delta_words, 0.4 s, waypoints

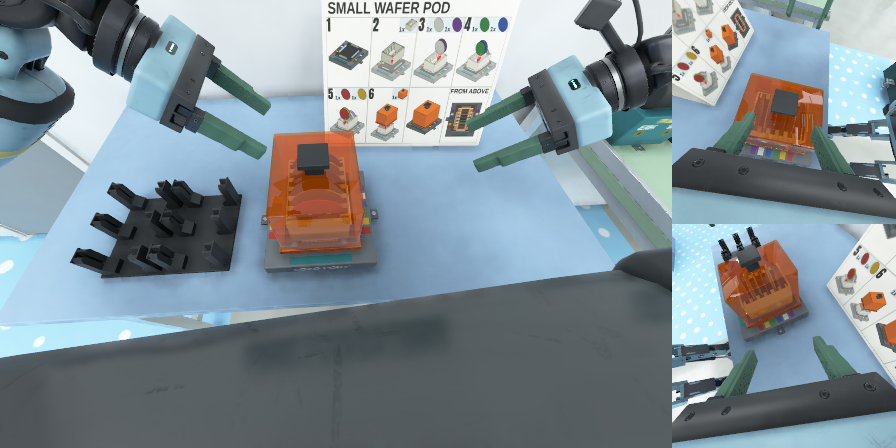R 221 249 286, -70 70 11, 15 0 99, 78. L -106 208 272, 70 72 6, 7 2 -100, 78. Base. Head -8 60. Camera 1257, 0 87 49, 100 0 0

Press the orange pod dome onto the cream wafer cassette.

R right 0 L left 72 up 8 near 5 tipaway 0
